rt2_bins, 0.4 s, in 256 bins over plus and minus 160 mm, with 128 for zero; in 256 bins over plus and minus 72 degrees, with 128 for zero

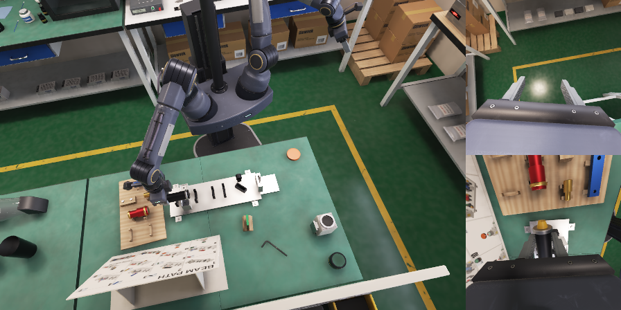R 454 -439 115, 1 -1 -100, -97 25 -1, 33. L 204 539 255, 21 50 -84, 87 -49 -8, 74. Base. Camera 909 -311 1049, -47 17 -87, 44 90 -6

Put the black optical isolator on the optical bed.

0 122 155 111 128 128 127 254 128 128 128 128 128 128 83 128 128 128
